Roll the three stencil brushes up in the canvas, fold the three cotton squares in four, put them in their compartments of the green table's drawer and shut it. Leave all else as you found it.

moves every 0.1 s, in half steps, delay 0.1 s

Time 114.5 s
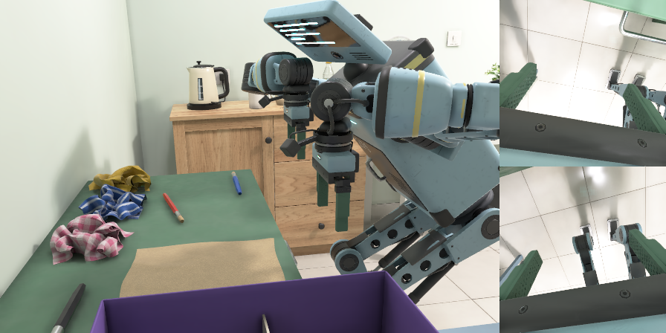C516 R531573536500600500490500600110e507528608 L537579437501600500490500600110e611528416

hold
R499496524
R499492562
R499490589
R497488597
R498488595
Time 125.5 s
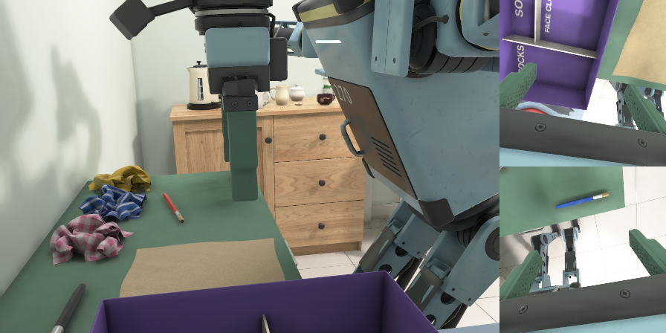C516 R491513527500600500489500599110e502494594 L498529347500600500490500600110e572476327

E401566
E435543
hold
hold
hold
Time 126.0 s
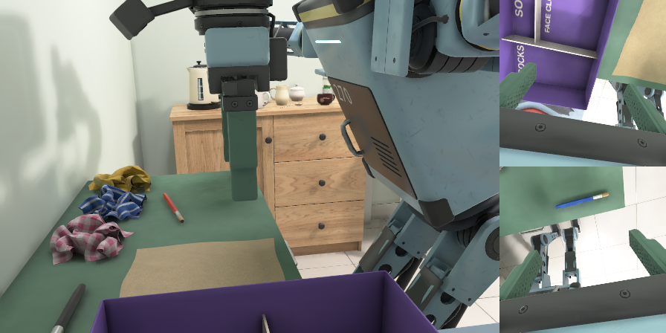C516 R491513527500600500489500599110e502494594 L498529347500600500490500600110e572476327

hold
hold
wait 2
E500487
E500463
E500439
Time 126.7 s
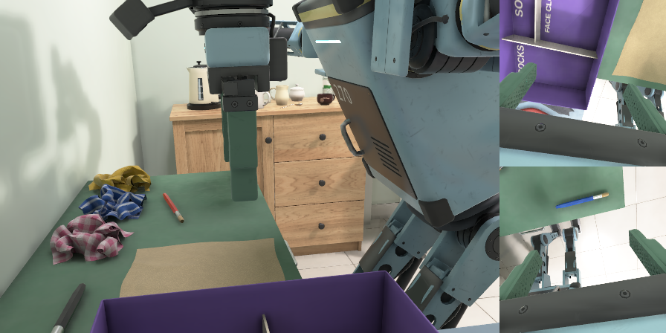C516 R491513527500600500489500599110e502494594 L498529347500600500490500600110e572476327

E500433
E500449
hold
hold
hold
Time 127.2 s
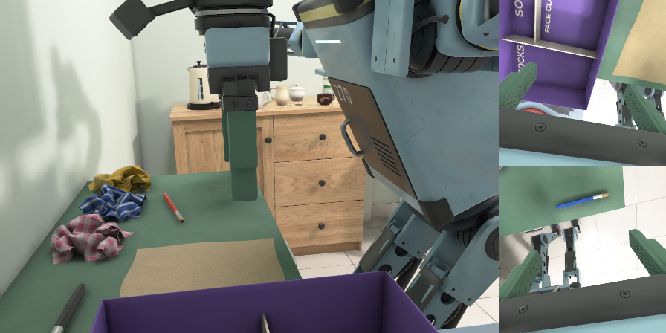C516 R491513527500600500489500599110e502494594 L498529347500600500490500600110e572476327

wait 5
L500502498
L500506496502502500500
L501510494506502501500
L501512492508502503500e509522495
L501516492508504503500
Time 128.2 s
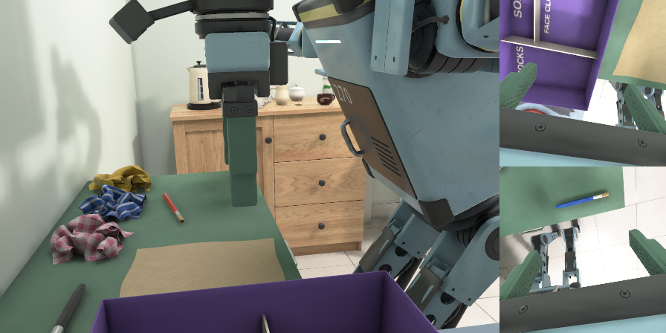C516 R491513527500600500489500599110e502494594 L498531346500600503491497600110e573479326

L499518492508506503500
L497524494510508503500
L494528495512510503500
L492532499512512503500e499544494
L487534505512514505500e497554494
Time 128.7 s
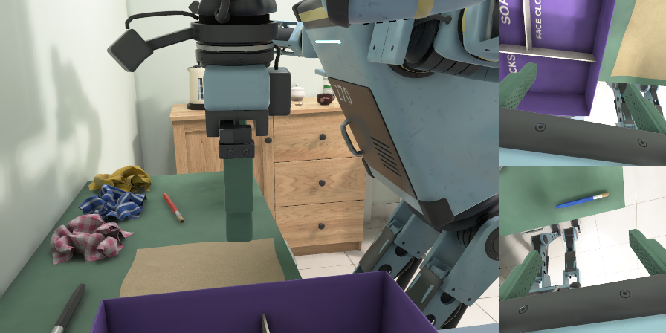C516 R491513527500600500489500599110e502494594 L497536344498599512498488599110e574487324

L483536510514516505500e488554495
L478536518514520505500e480552498
L473540526514524505500e472554499
L467538531511526507500e466552503
L462536540511530507500e455550506
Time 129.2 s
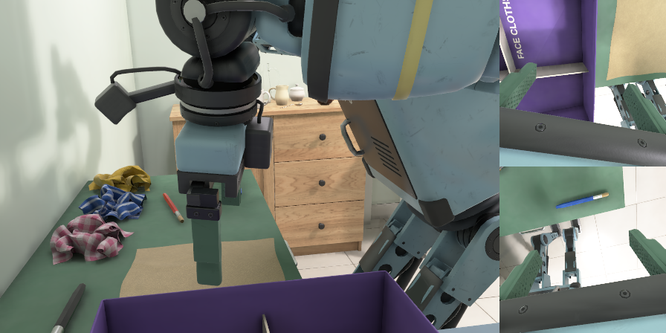C516 R491513527500600500489500599110e502494594 L492546348496597525516476596110e570501323

L457532546509534507500e451540507
L453528554507536509500e443536510
L450520557505536509500e438530514
L452516560503538508500e434524518
L450512561499540510500e432514519
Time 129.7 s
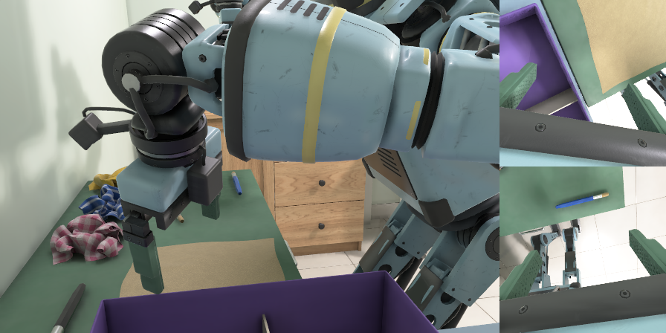C516 R491513527500600500489500599110e502494594 L480554361499594533547471583110e555513326

L452508564497542510500e427506523
L452500562495542510500e427496525
L454496558493540509500e429486527
L456492554491540509500e435480528
L459488548487538509500e439474528
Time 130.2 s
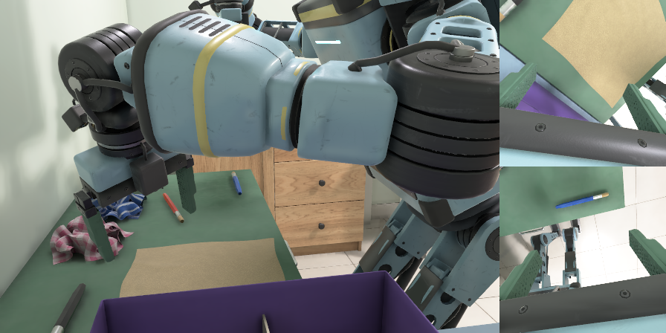C516 R491513527500600500489500599110e502494594 L466555379504596529580480557110e532512334

L464486543485536509500e443470529
L466484537485534509500e449468529
L469482531485530509500e455466528
L473482526485526507500e461464526
L476482520485524507500e465466525
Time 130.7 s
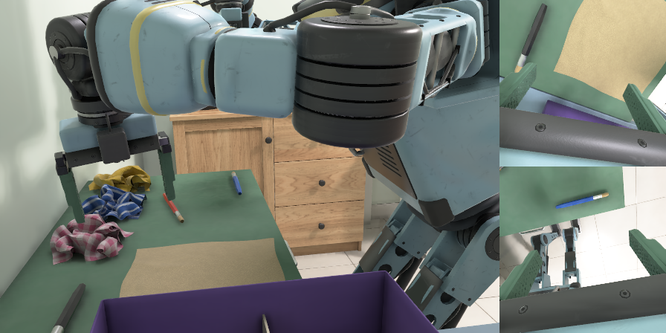C516 R491513527500600500489500599110e502494594 L457551389504599516594491532110e521505340

L478480516485520507500e472468523
L483486512487516505500e478474520
L485486509490514503500e482474516
L489492507492512501500e487482513
L491492505494508501500e491488509
